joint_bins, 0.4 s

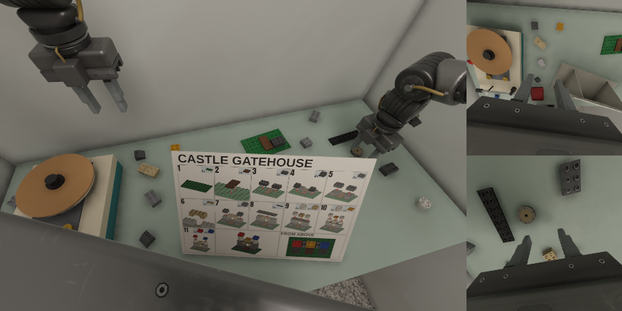R joints 92 28 -114 73 -68 9 10, 608 -298 62, 0 0 -100, -82 -58 0, 53. L joints 146 49 -123 133 -76 33 5, 379 330 334, 0 0 -100, 30 -95 0, 42. Torso joints 741. Base. Camera 120 16 626, 56 13 -82, 23 -97 0

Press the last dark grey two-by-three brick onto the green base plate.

131 152 114 120 137 136 99 124 128 128 128 128 128 128 128 98 129 128 128 128
